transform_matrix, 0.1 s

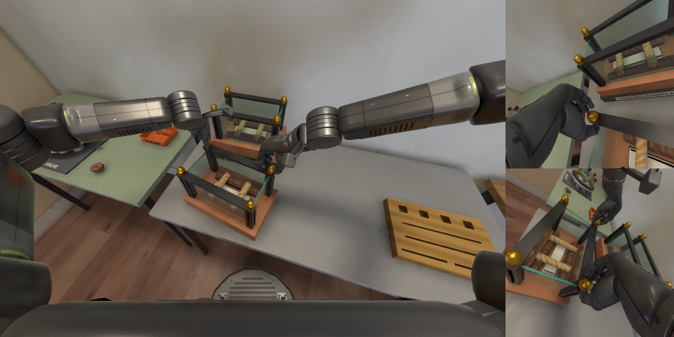R 418 -60 217, -1 0 -100, 62 78 -1, 31, tips 15 24 124, 22 70 126, 4 70 125, -13 70 122, -28 72 109. L 536 163 218, 0 0 -100, -98 -19 0, 31, tips 15 -24 125, 21 -70 125, 4 -70 126, -13 -70 122, -27 -72 110. Base. Head 0 51. Camera 70 0 653, 62 0 -79, 0 -100 0
right matrix: -0.781 0.624 -0.008 0.418 0.625 0.781 -0.005 -0.060 0.003 -0.009 -1.000 0.217; gripper: 0.031; thumb: 0.015 0.024 0.124; index: 0.022 0.070 0.126; middle: 0.004 0.070 0.125; ring: -0.013 0.070 0.122; little: -0.028 0.072 0.109
left matrix: 0.193 -0.981 -0.003 0.536 -0.981 -0.193 0.000 0.163 -0.001 0.003 -1.000 0.218; gripper: 0.031; thumb: 0.015 -0.024 0.125; index: 0.021 -0.070 0.125; middle: 0.004 -0.070 0.126; ring: -0.013 -0.070 0.122; little: -0.027 -0.072 0.110
base: 0.000 0.000 0.000
head: -0.001 0.898

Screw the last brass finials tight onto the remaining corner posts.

right matrix: -0.894 0.448 0.001 0.419 0.448 0.894 -0.006 -0.059 -0.004 -0.005 -1.000 0.219; middle: 0.004 0.069 0.125
left matrix: 0.376 -0.926 -0.004 0.536 -0.926 -0.376 -0.001 0.164 0.000 0.004 -1.000 0.219
head: 0.000 0.897
